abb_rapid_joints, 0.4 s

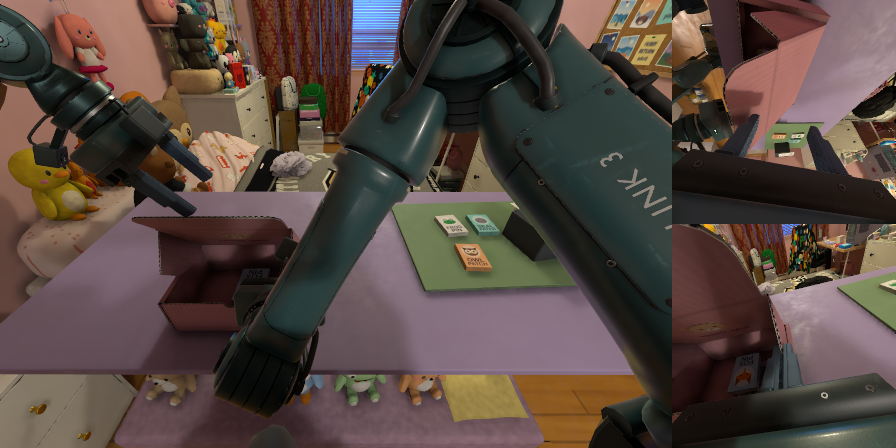R joints 124 -11 -126 123 -124 94 150, 429 -13 124, 91 -19 -37, -20 -98 1, 2. L joints 89 40 -59 92 105 -91 131, 493 117 257, 9 -53 -84, 96 -19 22, 67. Torso joints 399. Base. Head -12 36. Camera 114 -18 443, 79 -17 -59, -21 -98 0
T_ROB_R: MoveAbsJ [123.6,-10.7,-125.9,123.1,-124.1,94.2,149.7], vmax, fine, tool0;
T_ROB_R: g_MoveTo 2.0;
T_ROB_L: MoveAbsJ [88.9,40.4,-58.9,91.8,105.4,-91.1,130.8], vmax, fine, tool0;
T_ROB_L: g_MoveTo 67.1;
Set_torso [398.9];
Set_base [0.0,0.0,0.0];
Set_head [-12.0,36.0];

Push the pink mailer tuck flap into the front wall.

T_ROB_R: MoveAbsJ [123.6,-10.6,-125.9,122.9,-123.9,93.9,149.4], vmax, fine, tool0;
T_ROB_R: g_MoveTo 0.0;
T_ROB_L: MoveAbsJ [82.5,49.1,-57.2,109.1,99.6,-80.7,133.9], vmax, fine, tool0;
Set_base [0.0,-0.1,0.0];
Set_head [-11.9,36.0];
